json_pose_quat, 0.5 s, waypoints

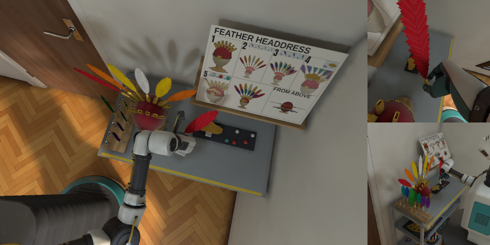R 463 -581 247, 45 25 -86, -20 -90 -37, 1, tips 16 36 124, 16 57 126, 7 45 63, -10 43 56, -22 42 51. Base. Camera 246 -603 1171, 28 2 -96, 12 -99 1
{"arm": {"position": [0.463, -0.581, 0.247], "rotation": [0.164, -0.953, 0.144, -0.212], "gripper": 0.001, "thumb": [0.016, 0.036, 0.124], "index": [0.016, 0.057, 0.126], "middle": [0.007, 0.045, 0.063], "ring": [-0.010, 0.043, 0.056], "little": [-0.022, 0.042, 0.051]}, "base": [0.000, 0.000, 0.000]}

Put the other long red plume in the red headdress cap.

{"arm": {"position": [0.465, -0.586, 0.244], "rotation": [0.166, -0.952, 0.145, -0.212], "gripper": 0.000, "thumb": [0.017, 0.046, 0.121], "index": [0.017, 0.047, 0.122]}}
